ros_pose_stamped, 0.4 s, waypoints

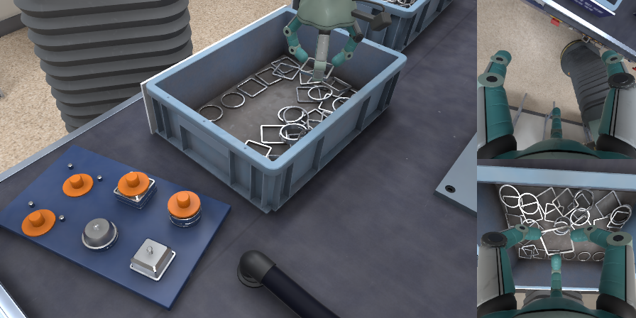R 382 -536 140, 1 0 -100, -99 -12 -1, 50, tips 0 -35 138, 28 16 135, -28 16 135. L 482 108 377, 0 0 -100, 0 -100 0, 142, tips 0 82 147, 71 -41 147, -71 -41 147. Base. Camera 118 -1097 546, 15 67 -73, 98 -21 0
right_pose: {position: {x: 0.3822, y: -0.5359, z: 0.1395}, orientation: {x: -0.749, y: 0.663, z: -0.003, w: 0.003}}
right_gripper: {position: 0.0497}
right_thumb: {thumb_x: 0.0000, thumb_y: -0.0346, thumb_z: 0.1380}
right_index: {index_x: 0.0278, index_y: 0.0159, index_z: 0.1346}
right_middle: {middle_x: -0.0279, middle_y: 0.0157, middle_z: 0.1346}
left_pose: {position: {x: 0.4819, y: 0.1081, z: 0.3771}, orientation: {x: -1.000, y: -0.001, z: 0.002, w: 0.000}}
left_gripper: {position: 0.1421}
left_thumb: {thumb_x: 0.0000, thumb_y: 0.0820, thumb_z: 0.1466}
left_index: {index_x: 0.0711, index_y: -0.0411, index_z: 0.1465}
left_middle: {middle_x: -0.0711, middle_y: -0.0411, middle_z: 0.1465}
base: {forward: 0.0000, left: 0.0000, turn_left: 0.000}

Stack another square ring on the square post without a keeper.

right_pose: {position: {x: 0.2967, y: -0.5991, z: 0.1495}, orientation: {x: -0.747, y: 0.665, z: 0.000, w: -0.002}}
right_gripper: {position: 0.0344}
right_thumb: {thumb_x: 0.0000, thumb_y: -0.0146, thumb_z: 0.1280}
right_index: {index_x: 0.0087, index_y: 0.0029, index_z: 0.1236}
right_middle: {middle_x: -0.0090, middle_y: 0.0036, middle_z: 0.1236}
left_pose: {position: {x: 0.4809, y: 0.1076, z: 0.3776}, orientation: {x: -1.000, y: -0.001, z: 0.001, w: 0.001}}
